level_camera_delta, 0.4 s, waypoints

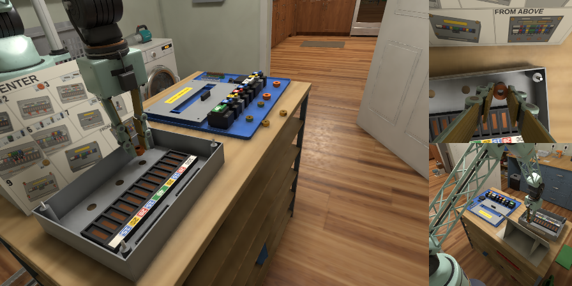R -243 359 565, 0 100 1, 67 0 75, 28. Base. Camera 1312, -5 55 83, 100 9 0

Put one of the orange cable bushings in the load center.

R501514500499500500472 B500500500
